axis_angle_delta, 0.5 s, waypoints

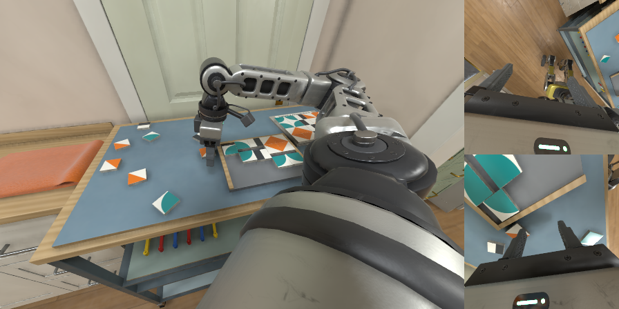R 339 -311 75, 10 6 -99, -56 83 0, 63. L 344 299 418, 0 0 -100, 0 -100 0, 110. Base. Head -54 41. Camera 90 -68 369, 44 -61 -65, -81 -59 0

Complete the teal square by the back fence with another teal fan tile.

right position: 1.0 16.3 -1.7; rotation: -0.06 0.19 -0.98 32.3
left position: 0.0 0.0 0.0
base: 0.0 0.0 0.0
